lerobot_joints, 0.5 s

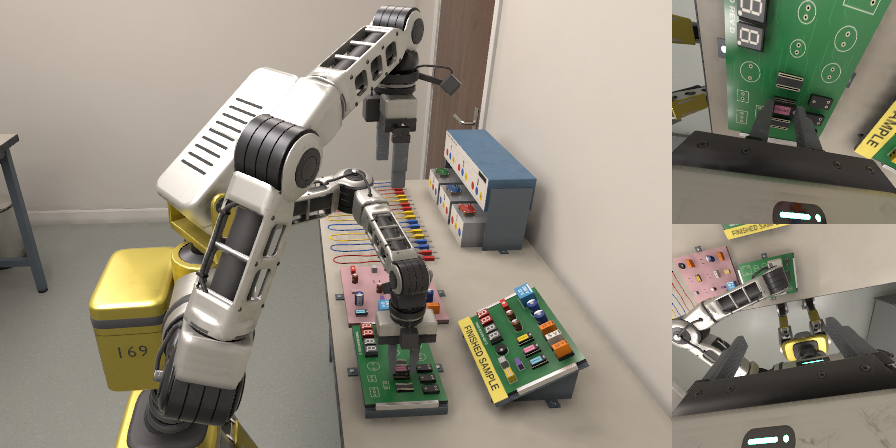R joints 160 -12 -130 48 -8 110 -132, 337 52 476, 0 0 -100, 0 -100 0, 110. L joints 92 27 -101 108 88 -79 -12, 389 63 45, 0 0 -100, 100 -5 0, 30. Torso joints 414. Base. Camera 149 -753 793, 11 88 -46, 99 -12 1
{"right_j1.pos": 160.4, "right_j2.pos": -12.5, "right_j3.pos": -130.1, "right_j4.pos": 48.3, "right_j5.pos": -7.7, "right_j6.pos": 109.5, "right_j7.pos": -131.9, "right_grip.pos": 100, "left_j1.pos": 91.6, "left_j2.pos": 26.9, "left_j3.pos": -101.4, "left_j4.pos": 107.7, "left_j5.pos": 88.1, "left_j6.pos": -79.2, "left_j7.pos": -12.0, "left_grip.pos": 27, "t1.pos": 413.6, "forward.pos": 0.0, "left.pos": 0.0, "turn_left.pos": 0.0}

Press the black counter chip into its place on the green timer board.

{"right_j1.pos": 160.4, "right_j2.pos": -12.5, "right_j3.pos": -130.1, "right_j4.pos": 48.2, "right_j5.pos": -7.7, "right_j6.pos": 109.6, "right_j7.pos": -132.0, "right_grip.pos": 100, "left_j1.pos": 91.4, "left_j2.pos": 26.9, "left_j3.pos": -101.6, "left_j4.pos": 107.7, "left_j5.pos": 87.8, "left_j6.pos": -79.0, "left_j7.pos": -11.8, "left_grip.pos": 0, "t1.pos": 413.5, "forward.pos": 0.0, "left.pos": 0.0, "turn_left.pos": 0.0}
